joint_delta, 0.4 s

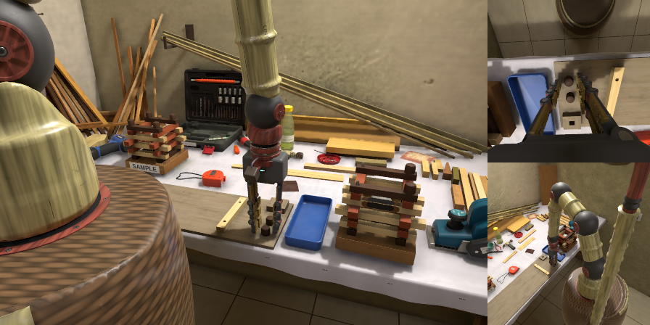R joints 40 29 40 101 0 10 -22, 379 -293 38, 0 -1 -100, 30 95 -1, 34. Torso joints 414. Base. Camera -325 -288 503, 92 6 -40, 5 -100 -3

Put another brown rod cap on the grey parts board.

R524424465538504573473500 B500500500
